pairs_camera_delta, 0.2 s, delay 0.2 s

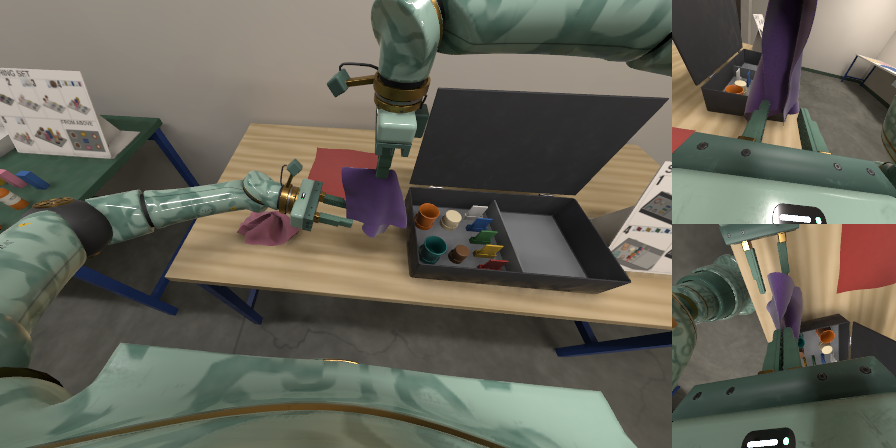R 84 -98 405, 0 57 82, 11 -82 57, 2. L 29 -23 510, 97 23 5, -16 81 -57, 40. Base. Head 5 55. Camera 605, 0 -57 -82

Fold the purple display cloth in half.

R: position x=+0 y=+0 z=+0 rotation rx=+0.0 ry=+0.1 rz=+0.0 grip=+3 | L: position x=+5 y=+2 z=+0 rotation rx=+0.4 ry=+0.0 rz=+0.0 | base forward=+0 left=+0 turn_left=+0.0 | head pan=-0.1 tilt=+0.0
